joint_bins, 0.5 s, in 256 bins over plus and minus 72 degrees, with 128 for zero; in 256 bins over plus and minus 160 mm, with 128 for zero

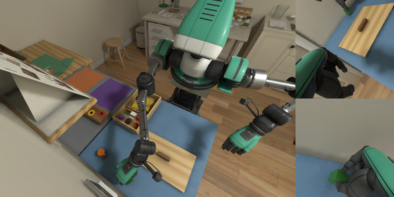R joints 104 -5 -86 32 52 -73 64, 759 -25 840, 0 -2 -100, 92 -39 1, 11, tips 15 28 125, 16 63 126, 7 44 65, -10 41 58, -21 40 53. L joints 95 103 -65 134 101 -61 2, 424 298 925, 1 -1 -100, -86 50 -1, 18, tips 15 -24 124, 15 -70 126, 7 -43 74, -10 -40 66, -22 -39 59. Torso joints 139. Base. Camera 794 120 1534, -53 -35 -77, -52 85 -3

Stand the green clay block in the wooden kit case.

136 161 126 183 134 113 138 0 128 128 128 128 128 128 128 129 126 127 129 126 128 129 126 128 128 128 128 128 128 128 48 128 128 128 128 128 128 128 128 128 128 128 128 128 128 128 128 128 128 128
